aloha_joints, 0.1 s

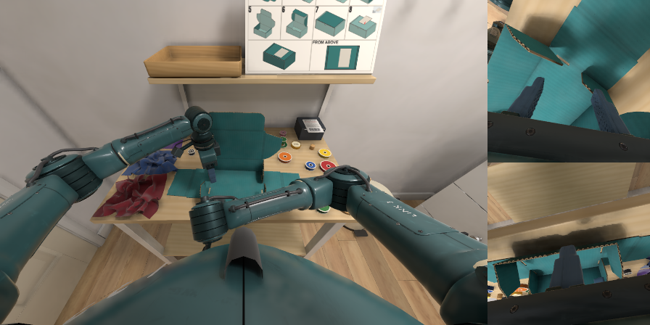R joints 62 3 -95 113 32 -104 104, 346 63 68, 52 0 -85, -1 100 0, 0. L joints 67 27 -72 84 72 -96 -16, 497 120 81, -5 -2 -100, 93 35 -6, 69. Torso joints 379. Base. Head 0 46. Camera 108 0 528, 70 0 -72, 0 -100 0
[1.172, 0.474, -1.253, 1.474, 1.264, -1.670, -0.275, 0.63, 1.081, 0.053, -1.652, 1.969, 0.551, -1.824, 1.809, 0.00, 0.379, 0.000, 0.000, 0.000, -0.001, 0.799]

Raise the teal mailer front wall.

[1.162, 0.467, -1.257, 1.445, 1.270, -1.663, -0.296, 0.63, 1.050, 0.063, -1.689, 1.923, 0.509, -1.758, 1.795, 0.00, 0.379, 0.000, 0.000, 0.000, -0.002, 0.799]
